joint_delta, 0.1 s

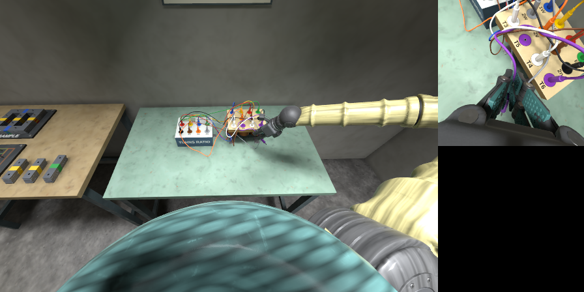R joints 131 77 25 128 64 38 28, 604 -375 165, 43 23 -87, 50 -87 2, 5. Torso joints 789. Base. Head -16 53. Camera 122 -21 809, 58 -17 -80, -28 -96 0

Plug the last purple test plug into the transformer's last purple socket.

R466513555545309525727495 B500500500 E500500
